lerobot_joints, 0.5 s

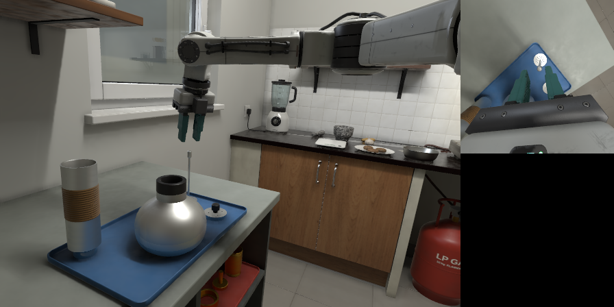R joints 74 92 -93 84 83 -78 -130, 850 -418 193, 18 -14 -97, -62 -78 0, 31. Torso joints 422. Camera 511 253 339, 30 -92 -24, -94 -32 6
{"j1.pos": 74.1, "j2.pos": 92.4, "j3.pos": -93.1, "j4.pos": 84.4, "j5.pos": 83.0, "j6.pos": -78.5, "j7.pos": -130.2, "grip.pos": 33, "t1.pos": 421.8}

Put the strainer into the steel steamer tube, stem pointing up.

{"j1.pos": 73.6, "j2.pos": 91.2, "j3.pos": -93.7, "j4.pos": 82.9, "j5.pos": 82.0, "j6.pos": -77.7, "j7.pos": -130.5, "grip.pos": 33, "t1.pos": 421.7}
